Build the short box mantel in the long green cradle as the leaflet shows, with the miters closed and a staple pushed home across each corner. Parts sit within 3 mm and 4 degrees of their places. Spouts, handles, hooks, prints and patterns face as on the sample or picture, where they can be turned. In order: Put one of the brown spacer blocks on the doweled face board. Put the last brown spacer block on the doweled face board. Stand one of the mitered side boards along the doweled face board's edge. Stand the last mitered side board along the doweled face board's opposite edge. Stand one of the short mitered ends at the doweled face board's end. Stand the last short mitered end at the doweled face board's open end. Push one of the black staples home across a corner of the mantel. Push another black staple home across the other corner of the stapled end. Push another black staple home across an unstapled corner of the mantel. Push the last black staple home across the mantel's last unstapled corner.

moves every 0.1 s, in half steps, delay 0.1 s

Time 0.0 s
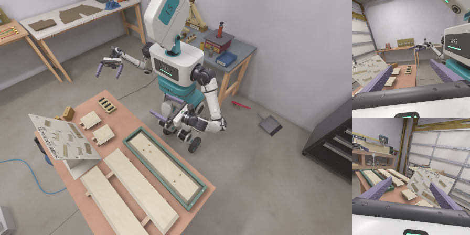C554 R375679470494507400400493506128e429727555 L470667398420507560560498580128e561717393

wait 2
R501500494500498498500
R501500486501496496500
R499502477504496493500
R500502471504494489500e471494492
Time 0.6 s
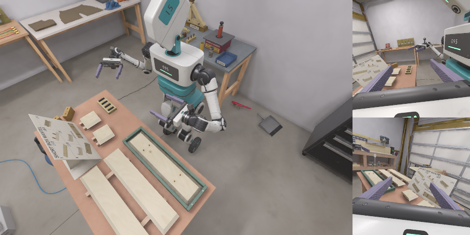C554 R375679468496508400400495504128e428726555 L470667398420507560560498580128e561717393

R501504464505492487500e464494486
R501506455507490485500e455488491
R502508449511490484500e449482491
R503512445514492480500e445478489
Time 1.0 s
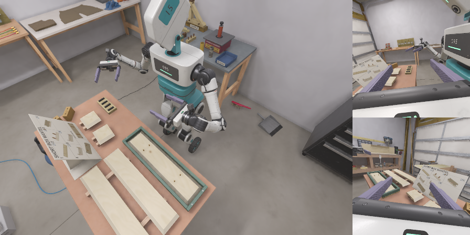C554 R375680459504513401400506497128e420724554 L470667398420507560560498580128e561717393

R504516442519492479500e441474490
R502522441522494480500e437466489
R500530443526498481500e438460491
R496538448529502479500e438454493
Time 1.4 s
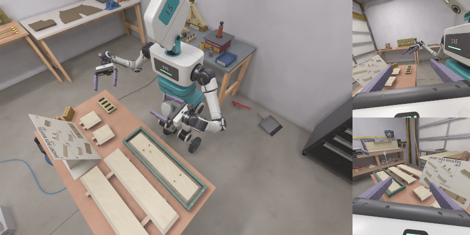C554 R375684446512527404403522494128e406718551 L469667398420507560560498580128e561717393

R491546455533506480500e438448493
R481552463537512481500e442442496
R471558474540518484500e445434499
R457564489540524486500e451430502
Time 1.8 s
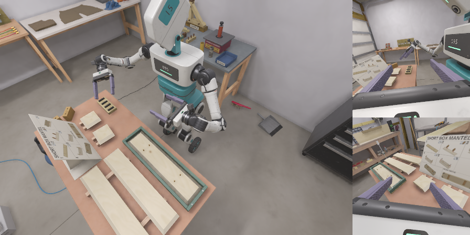C554 R372695436512549414407537507128e393707550 L470667398420507560560498580128e561717393

R442568506539530490500e458428506
R428568524540538492500e465424511
R416564542538544496500e474422519
R405558562535548499500e481422523
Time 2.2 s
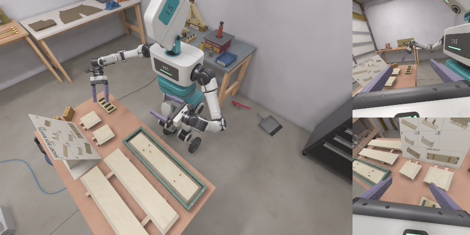C554 R356711440495575434418535546128e382687552 L470667398420507560560498580128e561717393

R395550582533552501500e489428524
R389542600530556502500e495428525
R393534615525558505500e502430529
R396522628521558506500e510438533
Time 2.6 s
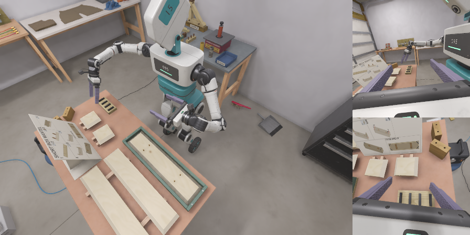C554 R336720458474586456441522578128e381675556 L470667398420507560560498580128e561717393

R402514637519556508500e514446533
R411506643516556510500
R423500643514554511500
R436496640512550511500e521464529 Le498500500
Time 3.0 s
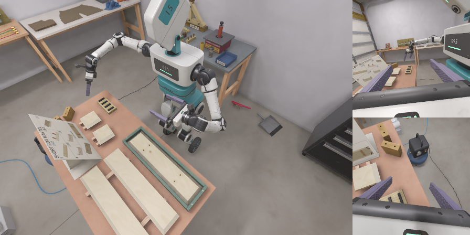C554 R313723493454588487484507598128e385659565 L470667398420507560560498580128e561717393

R448494632510544510500e523476529
R459490620506540509500e521480525
R471494610506534509500e520478521
R481494594507528507500e520484521
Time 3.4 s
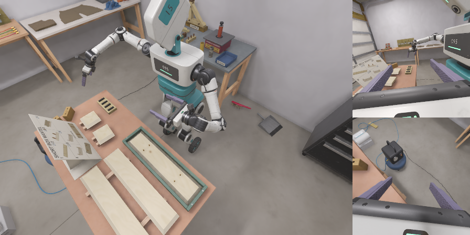C554 R303721520446584506514502599128e390654571 L470667398420507560560498580128e561717393

R489496575505524505500
R491496553503518505500
R495500532502510502500
R497498514
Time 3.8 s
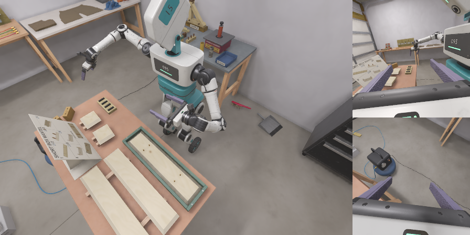C554 R302720532445582515527500596128e392652573 L470667398420507560560498580128e561717393

hold
hold
hold
L508500489500496500500
L519500475500490500500
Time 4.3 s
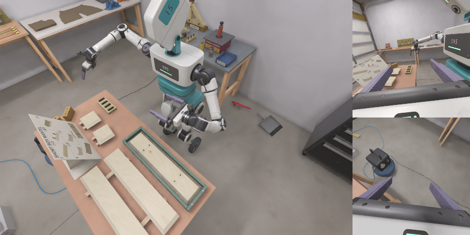C554 R301720533445582516528500596128e392651573 L470667397420507560560498580128e562717393

L535500458500480500500
L546500444500474500500
L558500435500470500500
L565500432500468500500
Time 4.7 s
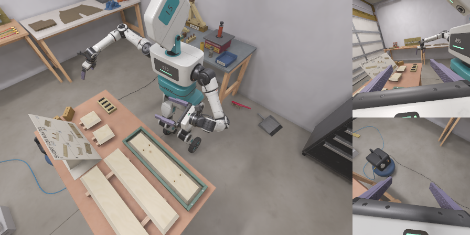C554 R301720533445582516528500596128e392651573 L477667389413507548548498588128e568717396

L571500435500466500500
L576500440500466500500
L581500445500466500500
L582500450500468500500
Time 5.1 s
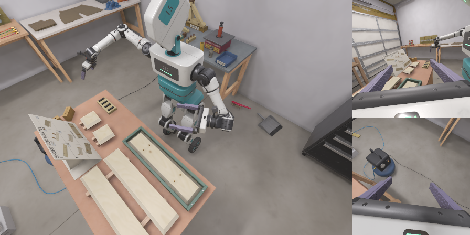C554 R301720533445582516528500596128e392651573 L495667373402507521521499598128e578719407

L578502457500470500500
L572500466500472500500
L556500477500478498500
L536500485500486498500
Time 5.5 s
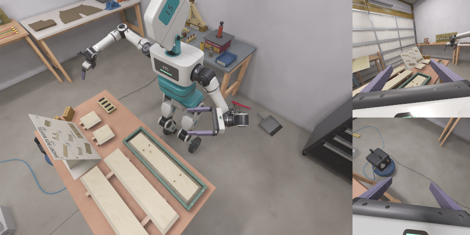C554 R301720533445582516528500596128e392651573 L510667365400507501501499600128e581720412

L516500491500494500500
hold
hold
hold
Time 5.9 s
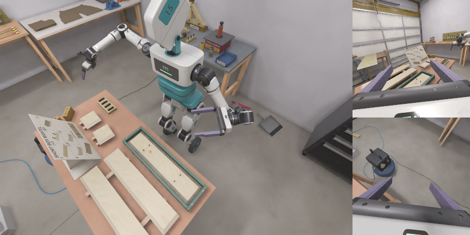C554 R301720533445582516528500596128e392651573 L515667363400507494494499600128e582720414

B502500504
B507500516
B515500533
R499502494 L500502498 B521501549
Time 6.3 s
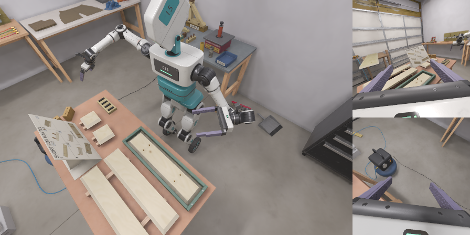C554 R298720521444582513523500597128e387651565 L519667361401507489489499599128e583720416

B526502560
R501500496 L502502498 B529502565
B529501565
L500500500 B526501559
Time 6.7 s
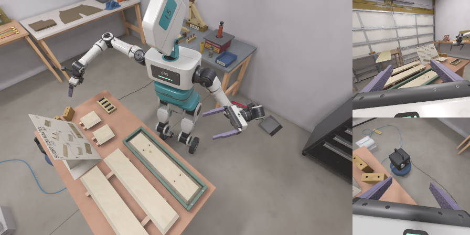C554 R289720477443582503506500600128e372652540 L535667357404507473473499596128e588720421

B521501549
B515501535
R499498504 B508501518
L498498502
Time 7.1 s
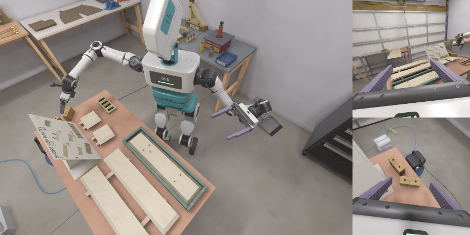C554 R288720441443582496493500600128e360652512 L547667356408507460460498592128e592720427

R499500506 L498498502
L498500500
hold
hold
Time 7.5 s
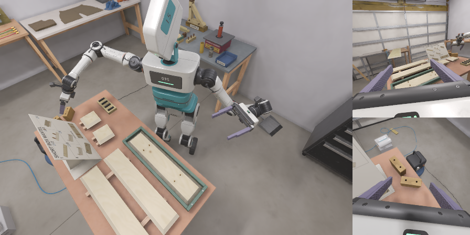C554 R288720442443582496493500600128e360651511 L547667356408507460460498592128e592720427

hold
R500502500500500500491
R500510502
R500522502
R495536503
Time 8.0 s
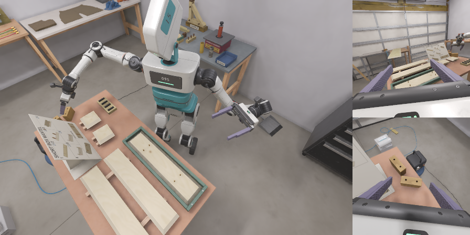C554 R288722442443582496493500600127e360651511 L547667356408507460460499592128e592720427

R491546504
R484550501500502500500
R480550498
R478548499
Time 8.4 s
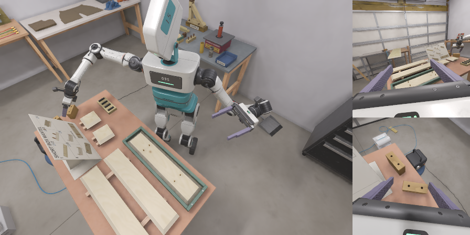C554 R285733442443582496494500600119e358655507 L547667356408507460460499592128e592720427

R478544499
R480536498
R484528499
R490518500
